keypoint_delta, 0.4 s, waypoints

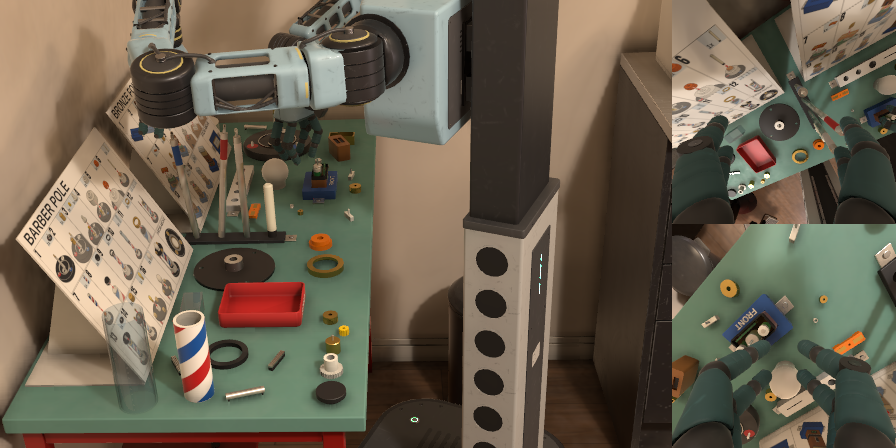R -120 807 1855, 1 100 0, -69 1 -73, 27, tips 19 -22 131, 19 22 131, -19 22 131, -19 -22 131. L -320 625 1622, 0 100 0, 54 0 84, 112, tips 19 66 131, 19 -66 131, -19 -66 131, -19 66 131. Base. Camera 906, -2 47 88, 100 5 0

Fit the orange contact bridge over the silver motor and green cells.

R460520460460500508540500492t500500500i500500500m500500500r500500500 L500500500500499501501500500i500500500r500500500 B500500500
